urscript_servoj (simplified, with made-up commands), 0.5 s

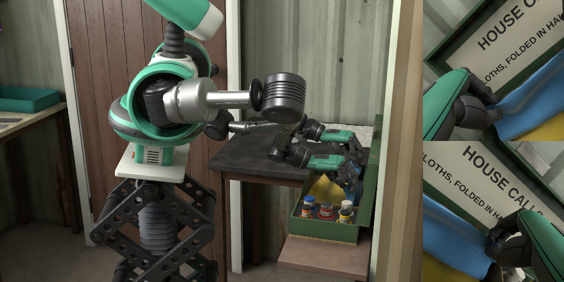R joints 109 24 -134 117 -163 91 -48, 531 -111 864, 52 -17 -84, 81 -21 54, 0, tips 17 45 124, 23 61 124, 6 55 126, -10 43 56, -22 42 51. L joints 27 28 -35 107 7 -40 26, 593 64 867, 52 -17 -84, -77 35 -54, 0, tips 14 -37 125, 24 -48 125, 6 -50 125, -10 -43 56, -22 -42 51. Torso joints 235. Base. Camera 204 -1408 1487, -4 94 -34, 100 3 -3
right: servoj([1.8994, 0.4183, -2.3455, 2.0440, -2.8398, 1.5836, -0.8456])
right: rq_move(255)
right: set_thumb([0.017, 0.045, 0.124])
right: set_index([0.023, 0.061, 0.124])
right: set_middle([0.006, 0.055, 0.126])
right: set_ring([-0.010, 0.043, 0.056])
right: set_little([-0.022, 0.042, 0.051])
left: servoj([0.4767, 0.4878, -0.6119, 1.8714, 0.1252, -0.6983, 0.4507])
left: rq_move(255)
left: set_thumb([0.014, -0.037, 0.125])
left: set_index([0.024, -0.048, 0.125])
left: set_middle([0.006, -0.050, 0.125])
left: set_ring([-0.010, -0.043, 0.056])
left: set_little([-0.022, -0.042, 0.051])
set_torso([0.235])
set_base([0.000, 0.000, 0.0000])

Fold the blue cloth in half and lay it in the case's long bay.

right: servoj([1.8825, 0.4190, -2.3296, 2.0759, -2.8045, 1.5871, -0.8418])
right: set_thumb([0.017, 0.059, 0.118])
right: set_index([0.022, 0.059, 0.123])
right: set_middle([0.005, 0.046, 0.122])
right: set_ring([-0.010, 0.042, 0.056])
right: set_little([-0.021, 0.041, 0.051])
left: servoj([0.4400, 0.5226, -0.6085, 1.9223, 0.1483, -0.7423, 0.4542])
left: set_thumb([0.017, -0.057, 0.118])
left: set_index([0.021, -0.041, 0.122])
left: set_middle([0.005, -0.043, 0.121])
left: set_ring([-0.010, -0.043, 0.055])
left: set_little([-0.021, -0.041, 0.052])
set_base([0.000, 0.000, -0.0003])
